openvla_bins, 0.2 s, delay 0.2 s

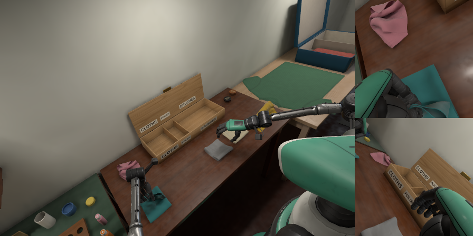R 259 107 969, -22 66 72, -94 -35 3, 60, tips 15 10 124, 21 84 125, 4 84 125, -13 85 122, -27 87 109. L -121 382 866, 49 82 30, 59 -6 -81, 0, tips 14 -37 125, 18 -51 126, 5 -48 126, -12 -47 122, -27 -49 109. Base. Camera 1692, -15 -75 -65

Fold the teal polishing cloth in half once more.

128 128 128 128 128 128 159 128 128 128 128 128 128 128 128 128 128 128 128 128 128 128 126 129 132 130 141 138 0 128 128 128 128 128 128 128 128 128 128 128 128 128 128 128 128 128 128
